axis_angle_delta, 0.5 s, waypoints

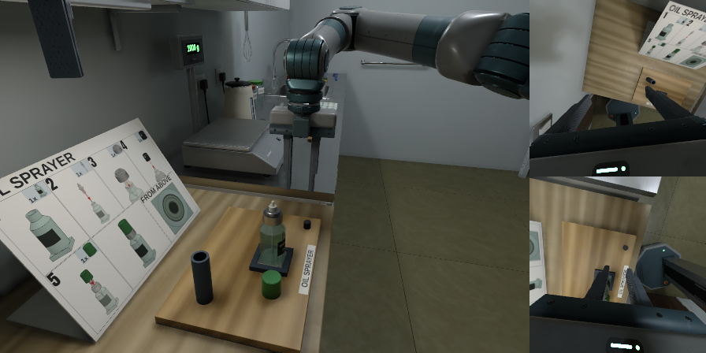R 394 -376 165, 0 1 -100, -93 36 0, 40. L 690 -18 453, 0 0 -100, 0 -100 0, 128. Camera 567 211 481, -14 -89 -44, -99 16 0

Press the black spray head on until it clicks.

right position: -3.7 -3.5 -8.2; rotation: -0.57 0.82 -0.06 0.5
left position: 0.1 0.1 -0.1; rotation: -0.89 -0.34 0.29 0.1
